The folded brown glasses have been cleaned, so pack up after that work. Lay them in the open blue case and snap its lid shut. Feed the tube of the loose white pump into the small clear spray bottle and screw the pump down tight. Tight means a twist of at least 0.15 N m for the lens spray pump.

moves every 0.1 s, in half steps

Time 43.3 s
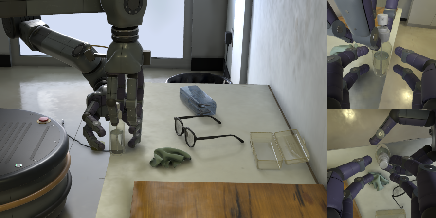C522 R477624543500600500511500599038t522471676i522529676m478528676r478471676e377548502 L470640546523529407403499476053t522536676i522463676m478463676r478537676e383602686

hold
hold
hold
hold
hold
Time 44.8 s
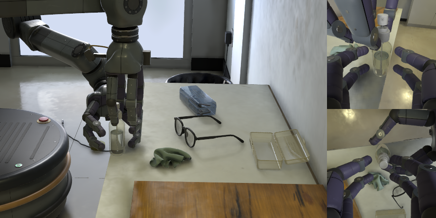C522 R477624543500600500511500599038t522471676i522529676m478528676r478471676e377548502 L470640546523529407403499476053t522536676i522463676m478463676r478537676e383602686

hold
hold
hold
hold
hold
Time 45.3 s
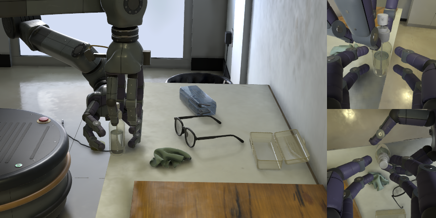C522 R477624543500600500511500599038t522471676i522529676m478528676r478471676e377548502 L470640546523529407403499476053t522536676i522463676m478463676r478537676e383602686

hold
hold
hold
hold
hold
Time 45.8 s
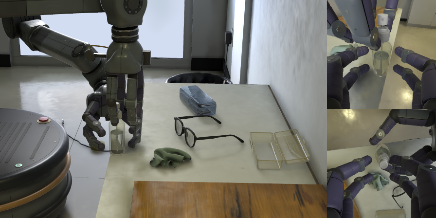C522 R477624543500600500511500599038t522471676i522529676m478528676r478471676e377548502 L470640546523529407403499476053t522536676i522463676m478463676r478537676e383602686

hold
hold
hold
hold
hold
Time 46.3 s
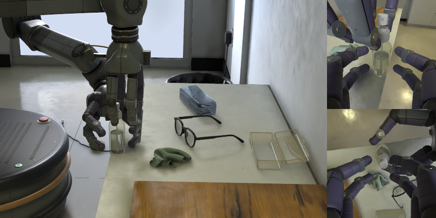C522 R477624543500600500511500599038t522471676i522529676m478528676r478471676e377548502 L470640546523529407403499476053t522536676i522463676m478463676r478537676e383602686

hold
hold
hold
hold
hold
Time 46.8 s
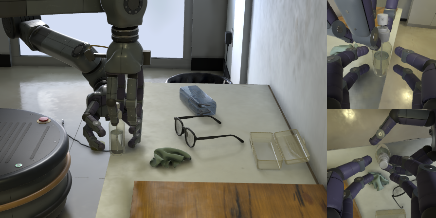C522 R477624543500600500511500599038t522471676i522529676m478528676r478471676e377548502 L470640546523529407403499476053t522536676i522463676m478463676r478537676e383602686

hold
hold
hold
hold
hold
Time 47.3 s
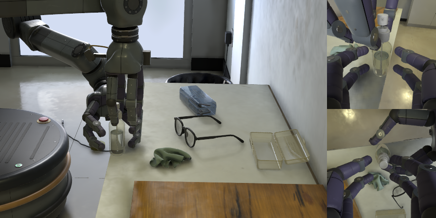C522 R477624543500600500511500599038t522471676i522529676m478528676r478471676e377548502 L470640546523529407403499476053t522536676i522463676m478463676r478537676e383602686

hold
hold
hold
hold
hold
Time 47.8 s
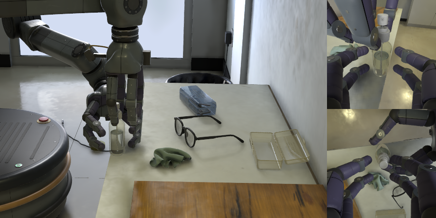C522 R477624543500600500511500599038t522471676i522529676m478528676r478471676e377548502 L470640546523529407403499476053t522536676i522463676m478463676r478537676e383602686

hold
hold
hold
hold
hold
